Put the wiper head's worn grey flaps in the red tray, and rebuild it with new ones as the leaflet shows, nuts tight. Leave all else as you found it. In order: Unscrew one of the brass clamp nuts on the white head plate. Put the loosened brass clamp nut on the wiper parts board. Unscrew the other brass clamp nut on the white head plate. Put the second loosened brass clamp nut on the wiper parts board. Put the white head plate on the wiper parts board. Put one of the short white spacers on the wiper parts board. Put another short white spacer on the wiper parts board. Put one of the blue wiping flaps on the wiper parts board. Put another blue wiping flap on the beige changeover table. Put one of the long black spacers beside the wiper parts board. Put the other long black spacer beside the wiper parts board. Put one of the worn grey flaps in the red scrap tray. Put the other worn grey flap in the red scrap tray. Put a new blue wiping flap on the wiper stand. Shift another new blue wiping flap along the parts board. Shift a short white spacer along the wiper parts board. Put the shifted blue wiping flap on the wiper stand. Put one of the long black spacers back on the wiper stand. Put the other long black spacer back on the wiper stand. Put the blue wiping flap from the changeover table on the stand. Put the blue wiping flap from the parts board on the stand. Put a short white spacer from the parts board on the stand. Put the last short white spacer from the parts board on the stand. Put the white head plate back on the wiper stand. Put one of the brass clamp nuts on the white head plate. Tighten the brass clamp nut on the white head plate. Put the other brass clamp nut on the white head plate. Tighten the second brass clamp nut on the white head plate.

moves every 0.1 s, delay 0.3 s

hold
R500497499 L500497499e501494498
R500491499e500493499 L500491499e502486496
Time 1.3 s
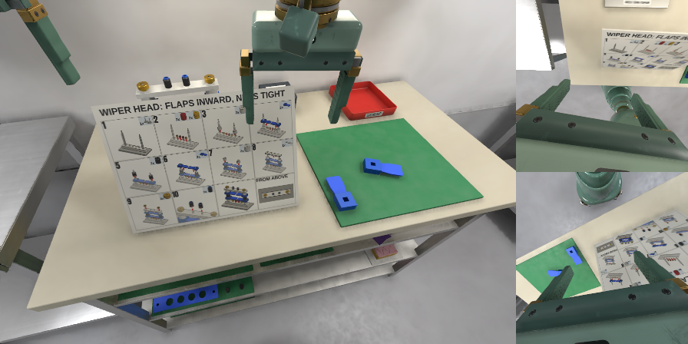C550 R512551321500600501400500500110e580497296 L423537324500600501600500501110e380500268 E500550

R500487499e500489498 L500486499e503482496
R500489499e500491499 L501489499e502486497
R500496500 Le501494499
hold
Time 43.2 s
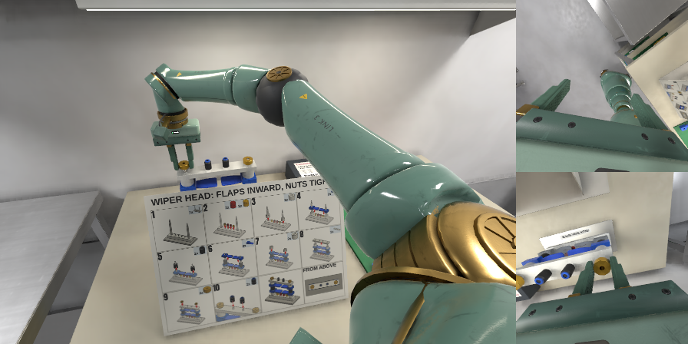C535 R450588384500600500402500480029e511528345 L379542234500600501566500575110e394502165 E451535

R550499532500537499500
R554504531500539499500
R555507529500540500500
R556509526500541500500
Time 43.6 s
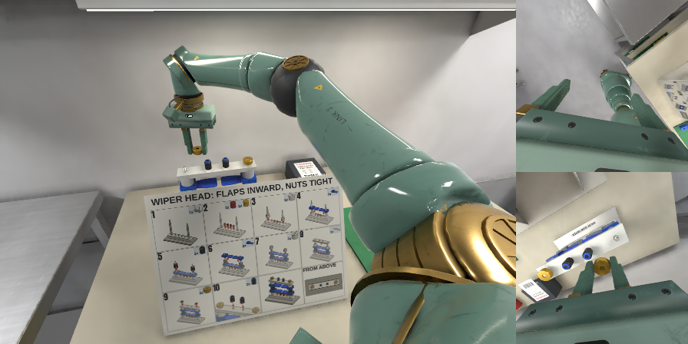C535 R461581392500600500401500510029e518525347 L379542234500600501566500575110e394502165 E451535

R558511524500542499500
R558512520500543499500
R559514517500543500500
R560515512500544500500
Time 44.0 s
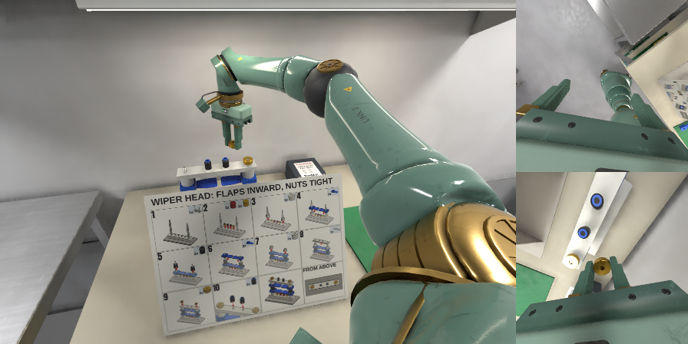C535 R485584405500600500425500566029e533527350 L378542234500600501566500575110e394502165 E451535

R560516509500545499500
R560516504500545499500
R560517501500545500500
R560517496500544500500
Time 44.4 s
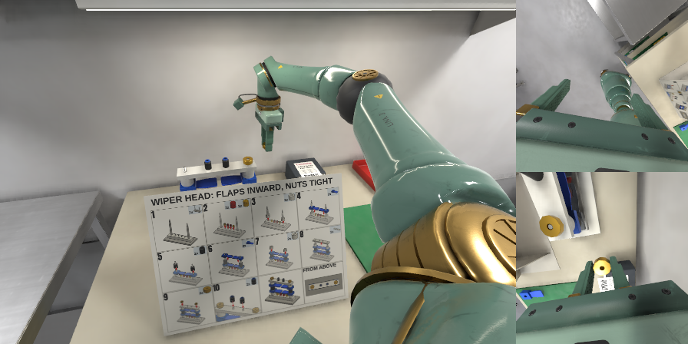C535 R511591412500600500481500598029e549531351 L378542234500600501566500575110e394502164 E451535

R560518492500544499500
R558518488500544500500
R557518485500544500500
R557518481499543500500
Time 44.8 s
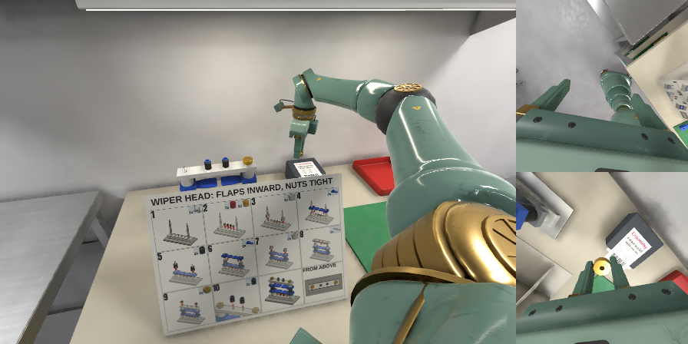C535 R538599413500600500547500588029e566536347 L378542234500600501566500575110e394502164 E451535

R556519477499542500500
R554519474500541500500
R553518472500540499500e533515468
R552518470499539499500e529518467
